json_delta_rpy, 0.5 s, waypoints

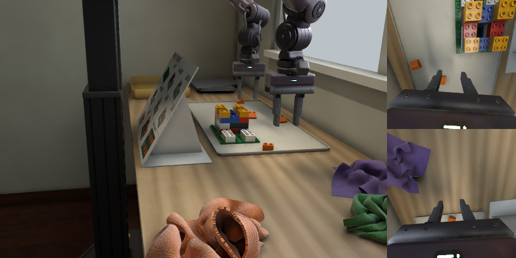R 355 -348 136, 0 0 -100, -100 3 0, 40. L 393 91 108, 0 0 -100, -99 16 0, 45. Base. Camera -33 -1217 394, 16 94 -29, 99 -17 1

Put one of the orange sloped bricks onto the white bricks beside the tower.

{"right": {"position": {"x": -0.1, "y": -0.2, "z": -0.4}, "rotation": {"roll": 0.0, "pitch": 0.1, "yaw": 0.0}}, "left": {"position": {"x": 43.9, "y": 70.3, "z": -38.7}, "rotation": {"roll": 0.0, "pitch": 0.3, "yaw": -2.9}}}
